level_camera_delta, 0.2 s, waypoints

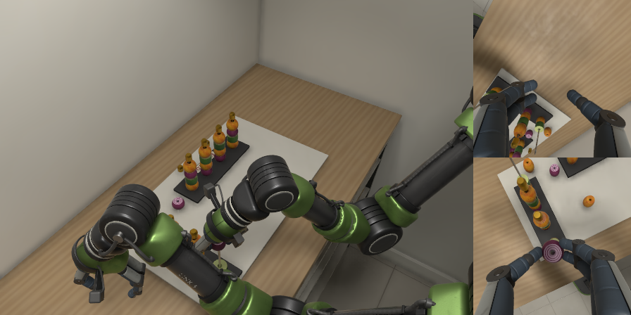R -42 714 458, -19 94 28, 82 0 57, 26, tips 0 -22 145, 12 19 146, -12 22 147. L -232 707 351, 0 100 0, -100 0 -5, 46, tips 0 32 145, 12 -31 147, -12 -31 146. Base. Camera 900, 0 71 70, 100 0 0

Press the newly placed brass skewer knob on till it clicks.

R501500500500500500486t500508497i500495498m500492498 L500500500500500500501t500500500i500500500m500500500 B500500500
